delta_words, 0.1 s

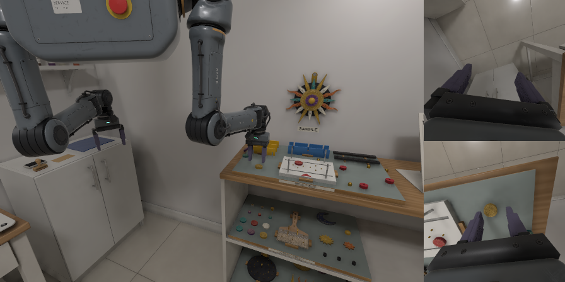R 190 393 856, 0 100 -1, -91 0 42, 50. L -468 307 877, 0 100 0, -82 0 -58, 94. Base. Camera 456, -1 33 94, 100 4 0

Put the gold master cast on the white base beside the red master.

R right 7 down 13 near 2 B500500500
